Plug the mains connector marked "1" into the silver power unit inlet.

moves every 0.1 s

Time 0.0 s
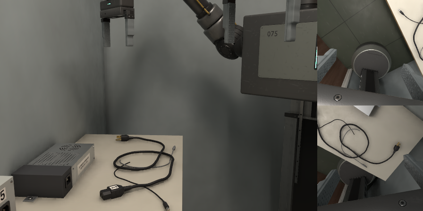C511 R468492478500600500435500576110e502421532 L542492389500600500435500576110e607420397

hold
R500500499
R500501496500498501500
R499503490499496502500
R498504482498494504500e496506492
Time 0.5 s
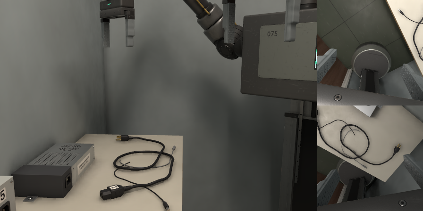C511 R468492476499600500433499574110e501421531 L542492389500600500435500576110e607420397

R498505474498492505500e495509488
R498507467497489507500e493512484
R499509459496486508500e492514482
R501510452494485509500e491517480
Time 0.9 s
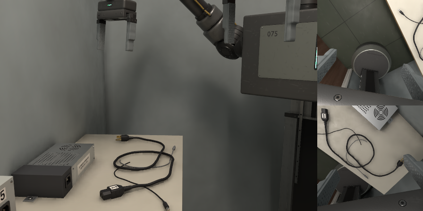C511 R467495463490599495423496564110e499425524 L542492389500600500435500576110e607420397

R503510446492484509500e491520477
R506510440491483510500e490524475
R509509436489483510500e490527473
R513507432487483510500e490530473
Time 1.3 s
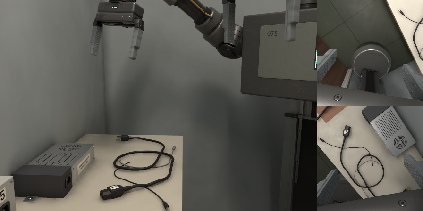C511 R470499440481596480411491545110e495434513 L542492389500600500435500576110e607420397

R515505432486484510500e490534473
R517503431484486509500e491538472
R516502435483489508500e492541473
R515500438483492507500e494545473
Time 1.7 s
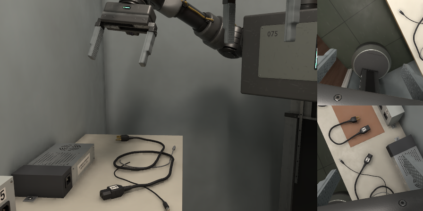C511 R476501412476587457405488529110e493449502 L542492389500600500435500576110e607420397

R512498445483495506500e495547475
R509499452483498504500e496549477
R503502460484502503500e498551479
R497506468486506501500e501553480
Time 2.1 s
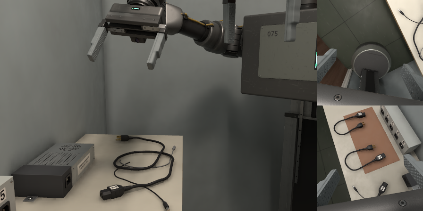C511 R480501394473575440405488527110e492468492 L542492389500600500435500576110e607420397

R494513475489510499500e506554480
R491521483492513497500e508555482
R489530491495515495500e511555484 Le500500500
R486537499498516494500e512553487
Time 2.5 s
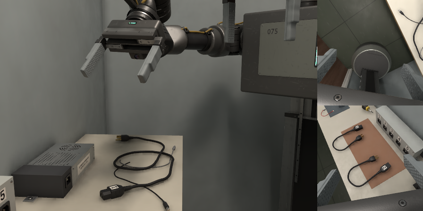C511 R477508385465568435411496544110e495488484 L542491389500600500435500576110e607419396

R486546507501516493500e515554489
R486547513503516492500e516548492
R489553518506515492500e517546494
R493554521508514492500e518541495
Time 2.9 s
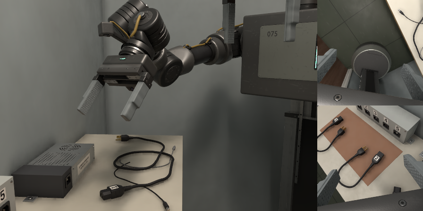C511 R471527389460574447422503563110e501508480 L542492389500600500435500576110e607420397

R497554523509512491500e519537496
R499551524509511491500e517532498
R501545523509509493500e514527500
R503539520508507494500e513523500
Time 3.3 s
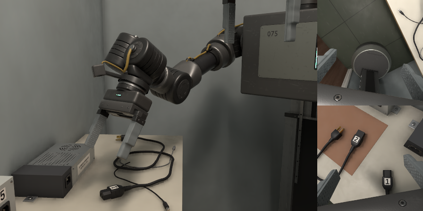C511 R470548398463585462433503574110e508521480 L542492389500600500435500576110e607420397

R504532517507506495500e511518500
R504524513505504496500e508513500
R503515509503503497500e505508500
R501507505e502505501
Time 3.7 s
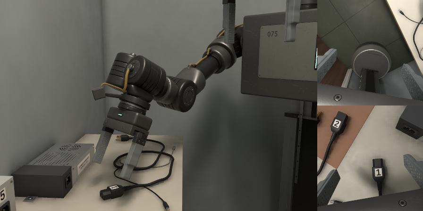C511 R472558404466589471438502578110e511527480 L542492389500600500435500576110e607420397

R500501502501500500500
R500500500
hold
hold
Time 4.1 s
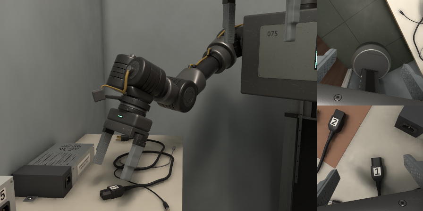C511 R472559404466590472438501578110e511527480 L542492389500600500435500576110e607420397

R503507504501503499460e506508500
R506515509502505497460e511515500
R507522510503507496460e512518502
R505523508504507496460e508515504
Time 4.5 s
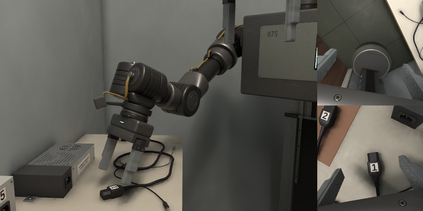C511 R473564407467591476442501582087e515532480 L542492389500600500435500576110e607420397

R503523505503506497469
R501520503502505498500
R499515501501503499500
R499510500
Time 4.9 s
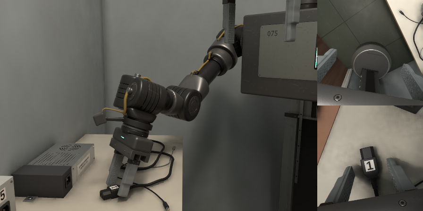C511 R474572408469593482449500586056e515535482 L542492389500600500435500576110e607420397

R499505500
hold
hold
R500500500500500500460
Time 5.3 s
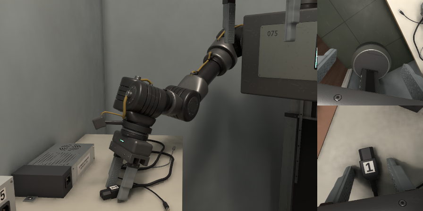C511 R474574408469593482448500586056e514535483 L542492389500600500435500576110e607420397

R500500500500500500460
R500500500500500500460
R500499500500500500460
R500499500500500500468
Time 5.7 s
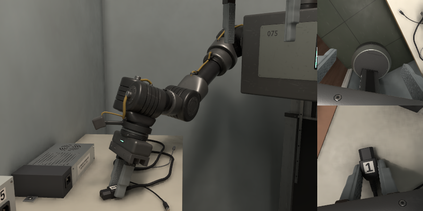C511 R474574408469593482448500586026e514535483 L542492389500600500435500576110e607420397

hold
R501500500
hold
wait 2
R498494500500503500500
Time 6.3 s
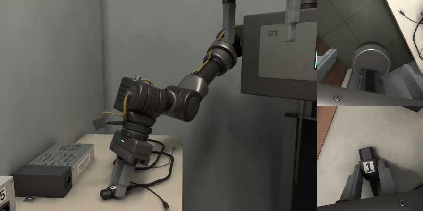C511 R474574408469593482449500586026e514535483 L542492389500600500435500576110e607420397

R496488501500506500500
R492486502500511500500
R489489502500516500500
R486493502500519500500
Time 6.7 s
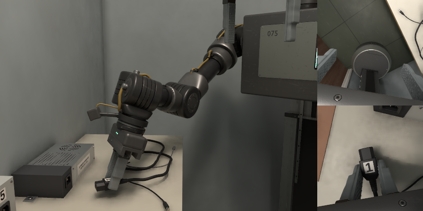C511 R470569409467593487464500593026e514532481 L542492389500600500435500576110e607420397

R484496503500519500500
R484498504500518501500
R484499503500518501500
R484500503500518500500
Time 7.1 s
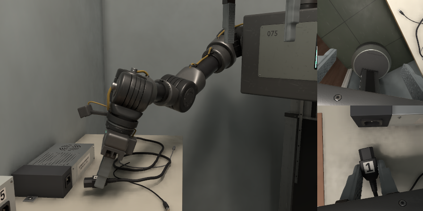C511 R464568410464593497490499599026e511527480 L542492389500600500435500576110e607420397

R484500502500518500500
R486501502500514500500
R487500502500509501500
R492500502499504501500
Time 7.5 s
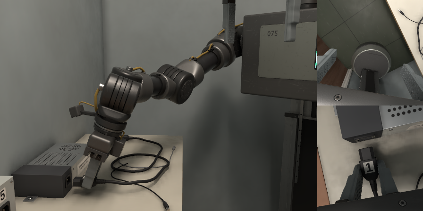C511 R459569411464593503506499600026e509519477 L542492389500600500435500576110e607420397

hold
hold
hold
hold
R498499500
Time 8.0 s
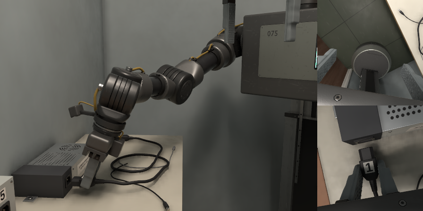C511 R458569411464593503507500600026e509520478 L542492389500600500435500576110e607420397

R496499501500501499500
R494499502
R494499501
R494500501
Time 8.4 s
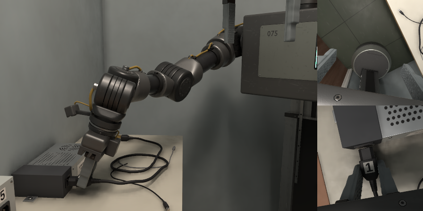C511 R455569412465593503508500600026e508518478 L542492389500600500435500576110e607420397

R494499500
R493500501500500501500
R492499501
hold
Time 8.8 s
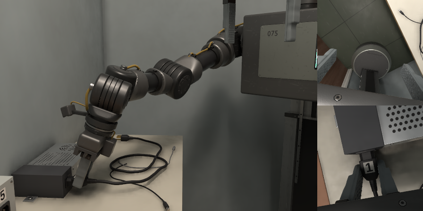C511 R453569412464593503508500600026e507515477 L543492389500600500435500576110e607420397

hold
hold
R495500501 L500500500
R492500501
R490500501500500502500
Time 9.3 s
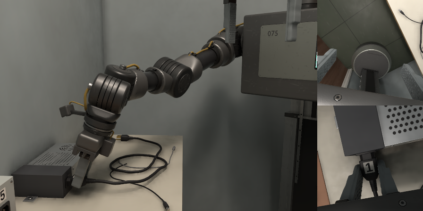C511 R452569412464593503508500600026e507514477 L543492389500600500435500576110e607420397

R490500501
R489500501
R487500501500500502500
R485500501
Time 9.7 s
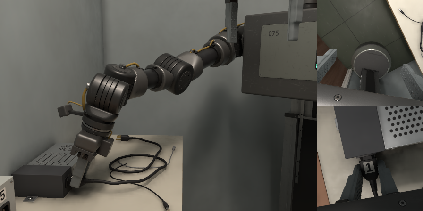C511 R452569412464593504508499600026e507512476 L544491389499600500435499576110e607420397

R483500501
R485500501499500503500
hold
hold
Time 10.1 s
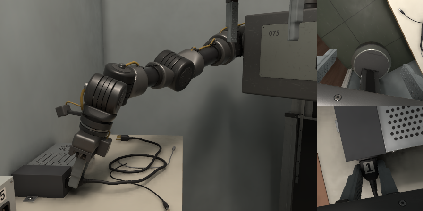C511 R451569412464593504507499600026e508510475 L544491389499600500435499576110e607420397

hold
hold
R490500501
R494500500499501502500
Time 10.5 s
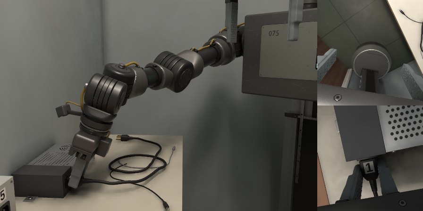C511 R451569412464593504507499600026e507511475 L543491389499600500435499576110e607420397

R499500500499501501500e498504503
R502499500499501500500
hold
L501499500
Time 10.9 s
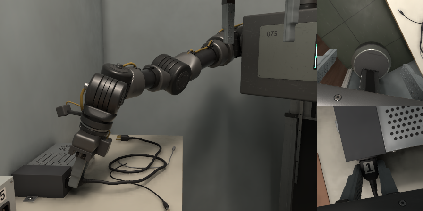C511 R451569412464593503508500600026e507512476 L542492389500600500435500576110e607420397

R502499500500500500500
hold
R503499500 L501500501
hold
